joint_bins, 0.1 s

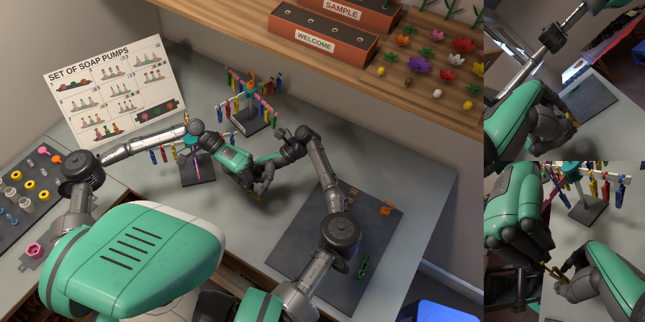R joints 103 25 -97 58 141 -94 -8, 496 -65 148, -86 4 -51, 30 85 -44, 10, tips 15 30 124, 15 64 126, 7 45 63, -10 43 56, -22 41 51. L joints 92 37 -76 92 135 -61 -65, 478 -38 185, -7 -43 -90, 26 86 -43, 1, tips 15 -36 124, 16 -57 126, 6 -45 63, -10 -43 56, -22 -42 51. Torso joints 179. Base. Camera -103 -246 1181, 54 20 -82, 35 -94 0

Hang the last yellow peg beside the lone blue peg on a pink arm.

139 145 117 150 125 140 149 25 128 128 128 128 128 128 128 128 128 128 128 128 128 128 128 131 133 127 132 126 131 137 0 128 128 128 128 128 128 128 128 128 128 128 128 128 128 128 127 128 128 128
